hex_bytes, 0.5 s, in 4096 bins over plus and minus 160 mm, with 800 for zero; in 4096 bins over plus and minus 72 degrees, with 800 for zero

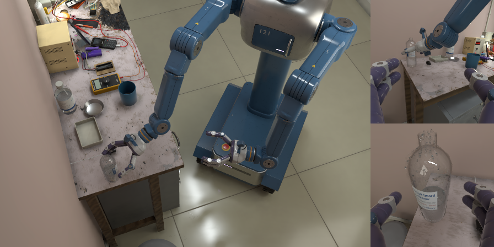R -264 1412 718, -75 42 -51, -57 0 82, 95, tips 0 -57 146, 12 56 147, -12 55 147. L 95 1365 765, -99 -5 16, 16 0 99, 100, tips 0 59 146, 12 -58 146, -12 -58 146. Camera 1507, 1 84 54, 100 -1 0

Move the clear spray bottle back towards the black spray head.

7FA7FE5978077FF8023CE80080080080080080080080080080080080080080080033E800800800800800800800800800
